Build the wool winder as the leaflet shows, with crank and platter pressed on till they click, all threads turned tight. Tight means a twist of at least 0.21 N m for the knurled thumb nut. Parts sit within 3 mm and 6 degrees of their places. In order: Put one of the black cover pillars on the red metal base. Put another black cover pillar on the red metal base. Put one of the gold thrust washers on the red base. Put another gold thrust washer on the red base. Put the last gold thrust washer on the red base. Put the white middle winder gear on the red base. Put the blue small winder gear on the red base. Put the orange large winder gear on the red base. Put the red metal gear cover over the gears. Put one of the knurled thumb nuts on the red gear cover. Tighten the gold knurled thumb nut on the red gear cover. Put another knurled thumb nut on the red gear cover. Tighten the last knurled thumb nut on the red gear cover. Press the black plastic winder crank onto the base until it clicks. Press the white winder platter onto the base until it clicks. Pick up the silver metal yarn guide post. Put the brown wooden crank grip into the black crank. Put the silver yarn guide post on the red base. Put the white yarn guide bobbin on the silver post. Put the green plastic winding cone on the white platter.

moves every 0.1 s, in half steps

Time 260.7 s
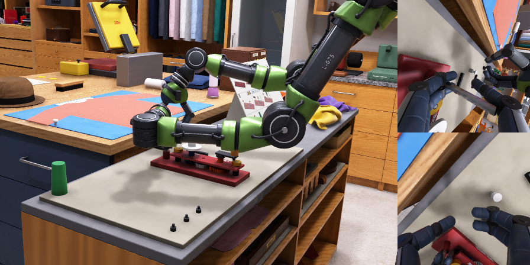C516 R482605611500600500593500537025t500478629i512521631m488521631e584557611 L479603581517559579507419558025t500522646i512480647m488480647e554573515

L503502501
L503504501
hold
hold
hold
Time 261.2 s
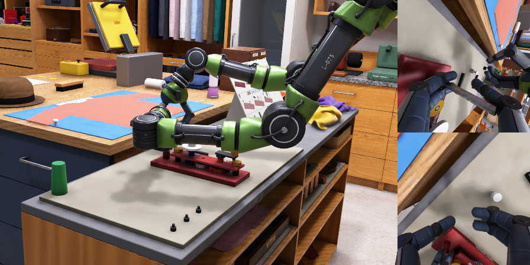C516 R482605611500600500593500537025t500478629i512521631m488521631e584557611 L479604581517559579507419558025t500522646i512480647m488480647e553573516

hold
L502500499504500499500i500499500
L501504497509500499500
L501508497
L503510498
Li500501500
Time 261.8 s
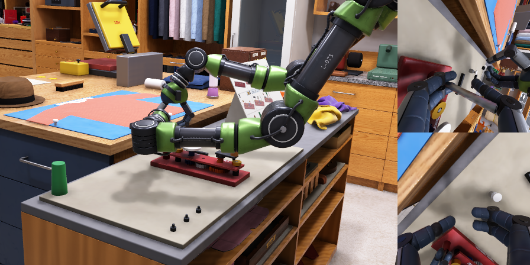C516 R482605611500600500593500537025t500478629i512521631m488521631e584557611 L478605581517555582506417555026t500522646i512479647m488480647e553573515

L503504501t500502500i500498500m500498500
L503500501m500497500
L503496501t500504500i500495500m500495500
L503494501i500494500m500494500
L502492499t500503500i500493500m500494500
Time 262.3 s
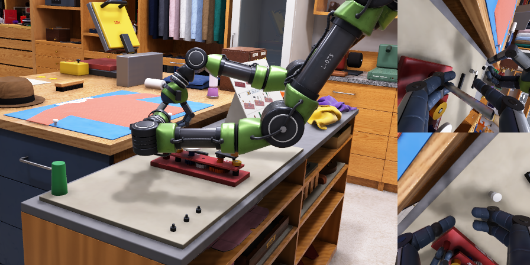C516 R482605612500600500593500537025t500478629i512521631m488521631e584557611 L479605581517555582507417555032t500525646i512477646m488476646e553573515

L502492496t500504500i500492500m500493500
L501492494t500504500i500492500m500493500
L500492493t500504500i500491500m500492500
L500492493t500504500i500491500m500492500
L500492493t500504500i500491500m500492500
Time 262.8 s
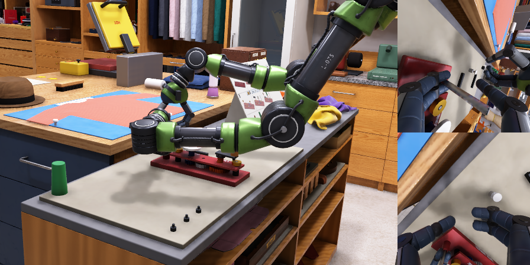C516 R482605611500600500593500537025t500478629i512521631m488521631e584556611 L478604580517555582506417555046t500531646i512468646m488467646e553573515

L501492494t500505500i500491500m500492500
L503492493t500505500i500492500m500493500
L503492493t500505500i500491500m500492500
L503492493t500504500i500492500
L503492493t500505500i500491500m500492499
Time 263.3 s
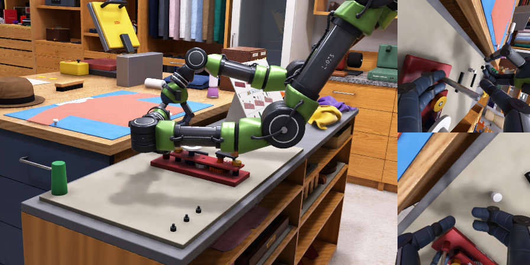C516 R482605611500600500593500537025t500478629i512521631m488521631e584556611 L478602579517555582507417555061t500538646i512459646m488460647e553573514

L503492493
L503490493i500495500
L502490496i500499500m500496500
L503488498i500505501m500499501
L502490499i500506501m500503501
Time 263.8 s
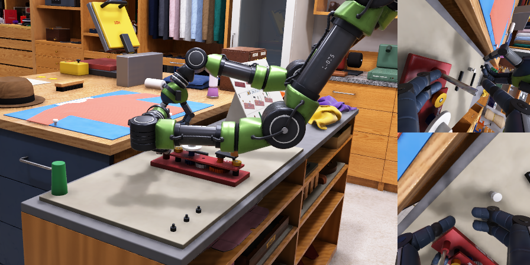C516 R482605611500600500593500537025t500478629i512521631m488521631e584557611 L478601577517555582506417555070t500541646i512454646m488453646e553573514

Li500506501m500506501
L503496501i500503500m500505500
hold
hold
Lm500501500
R507496514500502500500 L503494501
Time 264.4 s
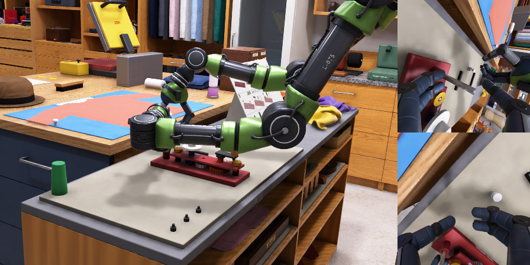C516 R482605611500600500593500537025t500478629i512521631m488521631e584557611 L478600577517555582506417555065t500541646i512459647m488459646e553573514

R514494536499506498500 L502484499
R523490571501512497500 L502474496496500501500t500498500i500502500m500502500
R532486606501520497500 L501462494488498500500t500494500i500504500m500504500
R538482633501526497500 L503454493478496503500t500499500i500501500m500501500
R543480649501532494500 L501446494466494503500t500496500i500504500m500504500
